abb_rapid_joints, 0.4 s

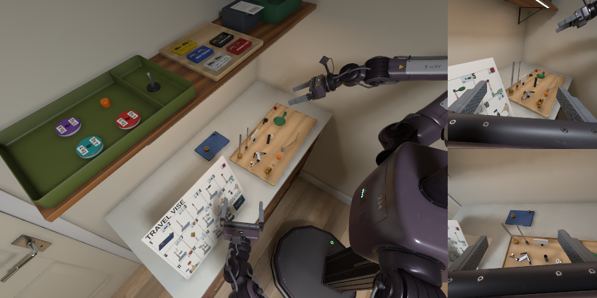R joints 46 140 -39 139 -17 13 -43, 441 -370 388, 82 15 -56, 4 -98 -20, 110. L joints 9 52 -6 114 -48 29 -129, 481 110 276, 28 -96 -8, -96 -28 3, 110. Torso joints 775. Base. Camera 403 373 988, 27 -52 -81, -91 -40 -5
T_ROB_R: MoveAbsJ [45.6,140.4,-39.5,138.5,-16.7,12.6,-43.2], vmax, fine, tool0;
T_ROB_R: g_MoveTo 110.0;
T_ROB_L: MoveAbsJ [8.7,51.9,-6.2,114.5,-47.9,28.6,-128.7], vmax, fine, tool0;
T_ROB_L: g_MoveTo 110.0;
Set_torso [774.9];
Set_base [0.0,0.0,0.0];

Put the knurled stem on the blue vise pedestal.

T_ROB_R: MoveAbsJ [46.4,140.9,-40.1,138.9,-16.5,13.0,-43.4], vmax, fine, tool0;
T_ROB_L: MoveAbsJ [8.1,52.1,-5.6,115.1,-47.7,28.5,-128.5], vmax, fine, tool0;
Set_base [86.3,63.0,0.1];
